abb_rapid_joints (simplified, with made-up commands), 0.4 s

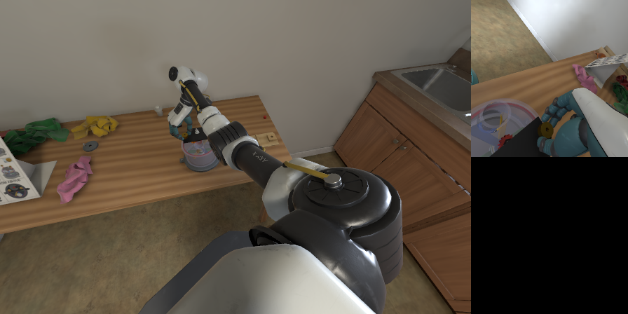R joints 55 14 49 46 -105 -84, 584 -260 145, 0 0 -100, 8 100 0, 21, tips 15 28 125, 24 64 126, 6 63 126, -10 40 66, -21 39 60. Torso joints 456. Base. Head -43 53. Camera 48 -55 690, 44 -41 -80, -68 -73 0
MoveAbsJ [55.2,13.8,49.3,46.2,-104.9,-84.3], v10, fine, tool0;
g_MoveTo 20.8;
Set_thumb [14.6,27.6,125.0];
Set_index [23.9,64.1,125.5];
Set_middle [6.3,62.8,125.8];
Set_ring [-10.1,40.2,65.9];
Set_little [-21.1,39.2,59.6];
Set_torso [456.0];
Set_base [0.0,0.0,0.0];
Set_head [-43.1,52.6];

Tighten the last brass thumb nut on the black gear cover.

MoveAbsJ [38.6,15.0,78.1,41.5,-92.4,-45.2], v300, fine, tool0;
g_MoveTo 3.1;
Set_thumb [16.9,45.0,120.6];
Set_index [23.0,57.4,123.6];
Set_middle [6.3,56.6,122.8];
Set_ring [-10.1,40.2,63.0];
Set_little [-21.1,39.2,56.6];
Set_base [0.2,0.0,0.0];
Set_head [-42.9,52.6];
